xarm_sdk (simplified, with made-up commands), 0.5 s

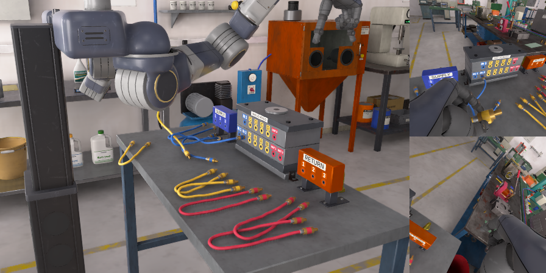R 578 -190 1372, 0 0 -100, 100 0 0, 72, tips 15 -12 123, 15 106 124, 6 43 74, -10 40 66, -21 39 60. L 353 565 1136, -4 -65 -76, -100 6 0, 4, tips 16 -33 125, 18 -59 126, 7 -45 63, -10 -42 56, -22 -42 51. Base. Camera -147 -992 1445, 40 87 -31, 91 -42 0
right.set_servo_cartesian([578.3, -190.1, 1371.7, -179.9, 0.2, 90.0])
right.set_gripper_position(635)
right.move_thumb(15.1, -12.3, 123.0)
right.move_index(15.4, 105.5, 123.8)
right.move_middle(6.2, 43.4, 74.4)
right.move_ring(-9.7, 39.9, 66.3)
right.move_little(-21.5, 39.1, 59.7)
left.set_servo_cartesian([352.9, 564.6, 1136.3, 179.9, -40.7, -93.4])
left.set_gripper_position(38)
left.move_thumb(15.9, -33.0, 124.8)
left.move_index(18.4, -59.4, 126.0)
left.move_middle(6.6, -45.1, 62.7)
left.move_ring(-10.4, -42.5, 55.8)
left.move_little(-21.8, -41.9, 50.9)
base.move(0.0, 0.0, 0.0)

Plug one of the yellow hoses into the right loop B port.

right.set_servo_cartesian([578.1, -190.2, 1372.0, -179.9, 0.2, 90.0])
right.move_thumb(14.9, -12.0, 123.1)
right.move_index(15.6, 105.6, 124.2)
right.move_middle(6.2, 43.4, 74.3)
right.move_ring(-9.8, 40.0, 66.1)
right.move_little(-21.3, 39.1, 59.7)
left.set_servo_cartesian([360.6, 587.4, 1194.5, 179.9, -44.7, -88.9])
left.set_gripper_position(0)
left.move_thumb(21.9, -59.0, 114.8)
left.move_index(19.9, -34.4, 114.9)
left.move_middle(6.6, -44.8, 63.3)
left.move_ring(-10.4, -43.5, 55.8)
left.move_little(-21.1, -41.7, 51.1)
base.move(0.0, 0.2, 0.0)
